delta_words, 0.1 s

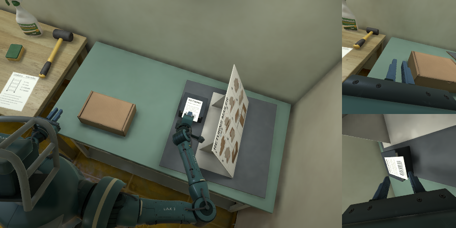R 139 1123 517, 23 65 72, -19 76 -62, 51. L -496 1129 548, 29 25 92, 95 2 -31, 14. Base. Camera 1262, 4 90 43, 100 -5 0

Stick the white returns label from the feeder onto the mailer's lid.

R right 5 down 16 away 12 tipaway 0 L right 0 tipaway 0 B500500500
